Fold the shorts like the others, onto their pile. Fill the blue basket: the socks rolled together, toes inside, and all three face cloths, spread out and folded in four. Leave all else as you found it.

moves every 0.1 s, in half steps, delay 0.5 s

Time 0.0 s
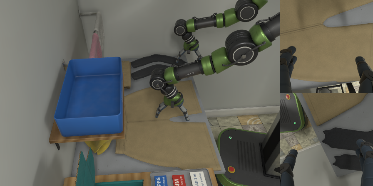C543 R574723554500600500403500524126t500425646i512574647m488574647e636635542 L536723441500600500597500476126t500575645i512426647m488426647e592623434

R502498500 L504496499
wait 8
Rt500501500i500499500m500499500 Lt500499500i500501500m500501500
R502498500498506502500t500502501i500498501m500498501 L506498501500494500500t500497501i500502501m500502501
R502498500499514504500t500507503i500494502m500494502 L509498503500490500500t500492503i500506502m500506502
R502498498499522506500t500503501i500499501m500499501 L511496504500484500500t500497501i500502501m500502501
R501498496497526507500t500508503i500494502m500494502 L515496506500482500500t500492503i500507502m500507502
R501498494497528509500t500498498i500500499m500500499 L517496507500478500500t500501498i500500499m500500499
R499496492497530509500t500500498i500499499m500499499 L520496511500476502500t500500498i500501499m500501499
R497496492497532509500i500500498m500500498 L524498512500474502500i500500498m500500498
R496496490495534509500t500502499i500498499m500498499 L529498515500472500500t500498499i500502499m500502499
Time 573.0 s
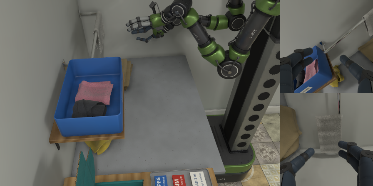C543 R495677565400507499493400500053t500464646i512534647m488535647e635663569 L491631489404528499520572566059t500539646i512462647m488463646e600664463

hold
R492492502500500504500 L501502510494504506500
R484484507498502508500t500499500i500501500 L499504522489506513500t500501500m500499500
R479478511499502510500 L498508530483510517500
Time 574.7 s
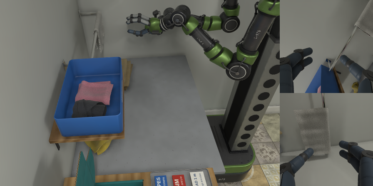C543 R483666571401490502510400501057t500463646i512536647m488536647e626665568 L488635505401498511502593537061t500539646i512462647m488462646e610665462

R483482515501502510500 L490510531479510521500
R483482515501504512500 L490510531481510519500
R483480515501502512500 L490510529481510519500
R483480515499502512500t500499500i500501500m500501500 L490508529481510519500m500499500
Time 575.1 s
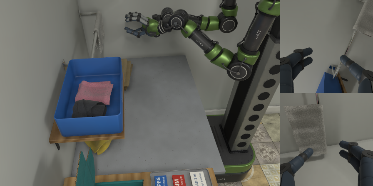C543 R479663573401484503516401501058t500462646i512537647m488537647e623665568 L486636510402489518494596526061t500540646i512461647m488462646e611665462

R483482515499502510500 L490510527481510517500
R483482517499502512500m500502500 L488508529481510519500t500501500i500499500
R477476523499502514500i500501500 L484510533477512521500
R472472532497502518500t500499500 L478512541476512526500
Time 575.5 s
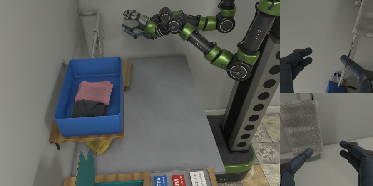C543 R476660576403478505522402501059t500461646i512537647m488537647e620666568 L484638516405480525484597516062t500540646i512461646m488461646e611665462

R468466538497502520500i500501500 L473514546480510525500
R466466540497504522500t500499500i500501500 L467514550487506525500i500499500m500499500
R467466542499504522500 L459514551493502524500
R467470542499504522500t500499500i500502500m500501500 L455512551497500522500
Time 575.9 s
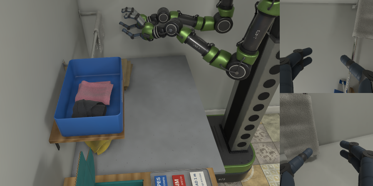C543 R473657579404472506528404502061t500461645i512538647m488538647e617666568 L482639521409473533474596506063t500541646i512461646m488461646e609665463

R470470540497504522500 L451512549499500522500
R472472536497502520500t500499500m500502500 L449512547499500520500t500501499
R478476531497502518500t500499500 L450510541499500520500
R482480527499502518500t500499500i500501500 L456508535499500518500t500501500
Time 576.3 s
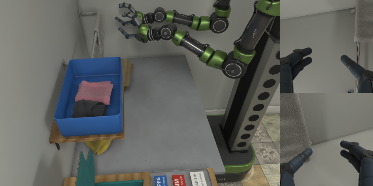C543 R467652585408461508539408502062t500460645i512539647m488539647e611666569 L476642529415464539461592499064t500541646i512460646m488460646e604664466

R487486519499502516500t500499500 L466506526501500514500
R491488515499502514500 L477504519501500512500
L489502511
hold
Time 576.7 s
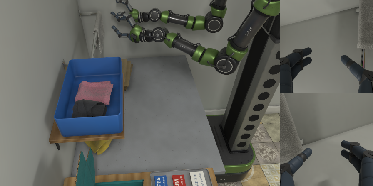C543 R462647591414451509550413503064t500459645i512540647m488540647e604665570 L468644536420455539450586498064t500541645i512460646m488460646e596662471

hold
hold
hold
hold
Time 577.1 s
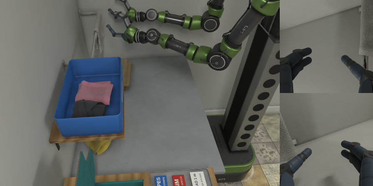C543 R460646594418444510556418503065t500458645i512541647m488541647e601665571 L463644540424449539444582498065t500542646i512460646m488460646e590660475

hold
L502498496
R504496496
hold
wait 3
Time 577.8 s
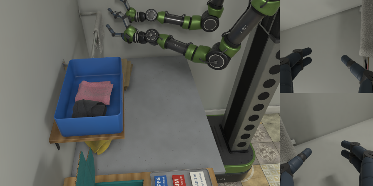C543 R460646595418444511557418503065t500458645i512541647m488541647e601665571 L463645541424448539443582498065t500542646i512460646m488460646e590660475

R502500498 L502502498
R502508498e498508500 L502508498e498508500
R502518498e498520500 L502518498e498520500
R502530500e498534500 L504530498e498534500
R502542500e498546500 L502542498e498546500
R502554500e498552500 L502554498e498552500
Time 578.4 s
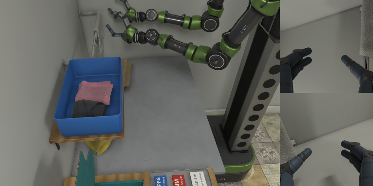C543 R460645594418444511557418503065t500458645i512541647m488541647e601665571 L463645540424448539443582498065t500542646i512460646m488460646e590660475

R504564498e498556500 L502566498e498556500
R504566498e498556500 L502566498e498556500
R504562498e498556500 L504562498e498556500
R502556498e496556500 L504556498e498556500
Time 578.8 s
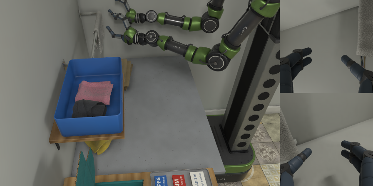C543 R460649594418444511557418503065t500458645i512541647m488541647e601669571 L463648540424448539443582498065t500542646i512460646m488460646e590664475

R502554498e496556500 L504554498e498556500
R502554498e496556500 L502554498e498556500
R502552500e498556500 L502552498e498556500
R502554500e498556500 L502554498e498556500
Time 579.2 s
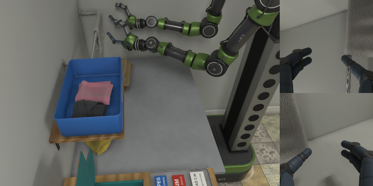C543 R460659594418444511557418503065t500458645i512541647m488541647e601678571 L463658540424448539443582498065t500542646i512460646m488460646e590673475

R502552500e498556500 L502552498e498556500
R502554498e498556500 L502554498e498556500
R502554498e498556500 L502556500e498556500
R502556498e498556500 L502556500e498556500
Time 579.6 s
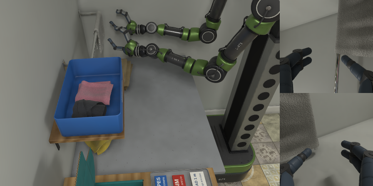C543 R460669594418444511557418503065t500458645i512541647m488541647e601687571 L463668540424448539443582498065t500542646i512460646m488460646e590682475

R502554498e498556500 L502554500e498556500
R502556498e498556500 L502554498e498556500
R502554498e498556500 L502554498e498556500
R504554498e498556500 L502554498e498556500
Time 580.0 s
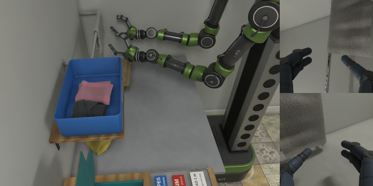C543 R460677594418444511557418503065t500458645i512541647m488541647e601696571 L463677540424448539443582498065t500542646i512460646m488460646e590691475

R504552500e498556500 L502554498e498556500
R502552500e498556500 L502554498e498556500
R502552500e498556500 L502554498e498556500
R502552498e498556500 L502552498e498556500
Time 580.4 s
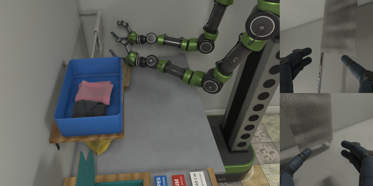C543 R460687594418444511557418503065t500458645i512541647m488541647e601705571 L463686540424448539443582498065t500542646i512460646m488460646e590700475

R502546498e498556500 L502546498e498556500
R502536498e498550500 L502536500e498550500
R502522498e498536500 L504522500e498534500
L504510500
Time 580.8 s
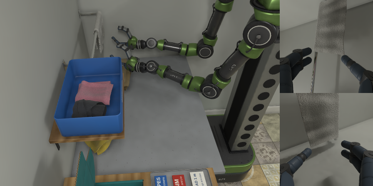C543 R460696594418444511557418503065t500458645i512541647m488541647e601715571 L463695540424448539443582498065t500542646i512460646m488460646e590710475

hold
hold
hold
R494492502 L492494504t500499500
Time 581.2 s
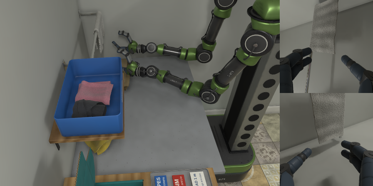C543 R460703594418444511557418503065t500458645i512541647m488541647e601723571 L463702540424448539443582498065t500542646i512460646m488460646e590718475

R482484505t500501500i500499500m500499500 L483486513500500502500i500501500m500501500
R467470510 L466474526
R453462513502500502500 L454466533
R445458511t500504500i500497500m500497500 L446462533t500496500i500503500m500503500
R442460510t500501500i500499500m500500499 L443462526498500500500t500499500i500501500m500501500
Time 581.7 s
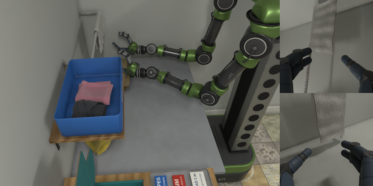C543 R460704594418444511557418503065t500458645i512541647m488541647e601723571 L463703540424448539443582498065t500542646i512460646m488460646e590718475

R442466504m500499500 L443468516
R446474499 L444476505m500499500
R452478497 L452482499
R462480496 L462482496
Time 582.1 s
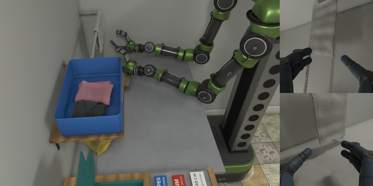C543 R455700596418443510557418502064t500459645i512540647m488540647e594722573 L457699544424448539442582498064t500541646i512460646m488461646e583715479

R476478497 L476478497
R488472499 L490472499
R498466498 L498464498
R502462498 L502462498
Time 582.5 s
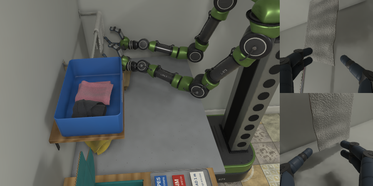C543 R445695597419443510558418502061t500460645i512539647m488539647e584719574 L448695547424448539442582497061t500540646i512462646m488462646e575710483

R502464498 L502466498
R502470498 L502472498
L502482498
hold
